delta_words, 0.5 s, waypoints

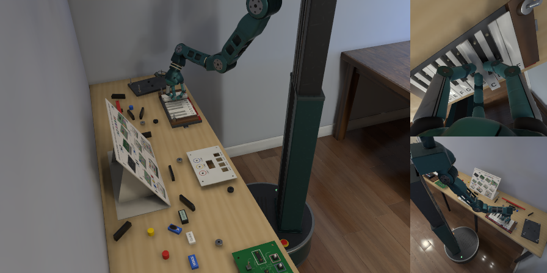R -185 898 1639, -3 100 6, 68 -3 73, 14, tips 0 -14 151, 16 9 152, -12 7 150. Base. Camera 954, -2 58 82, 100 3 0

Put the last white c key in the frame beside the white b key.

R down 11 tipaway 0 close 14t500506497i487492493m509494495
